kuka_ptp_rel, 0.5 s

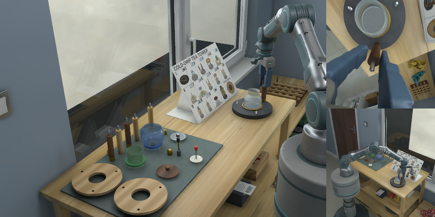R joints 51 54 68 0 58 81, 464 -541 124, 0 0 -100, 74 -68 0, 31. Torso joints 205. Base. Camera -190 1222 946, 52 -72 -46, -82 -57 -4

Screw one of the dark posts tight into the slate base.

PTP_REL {A1 -0.92, A2 -1.82, A3 3.72, A4 -0.05, A5 -2.36, A6 -63.58}
